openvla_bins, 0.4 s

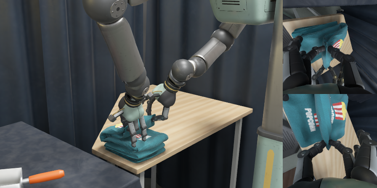R 37 82 1353, -45 71 54, -60 -69 40, 3, tips 0 -18 142, 23 78 145, 0 3 146, -23 78 145. L -55 111 1266, -18 61 77, -61 -69 40, 2, tips 0 2 143, 23 -77 145, 0 -18 144, -23 -78 145. Base. Camera 1353, 1 -96 -29

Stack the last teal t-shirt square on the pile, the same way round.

139 150 123 135 127 135 0 128 128 128 128 128 128 128 128 128 128 128 128 139 149 124 135 126 135 0 128 128 128 128 128 128 128 128 128 128 128 128 128 128 128
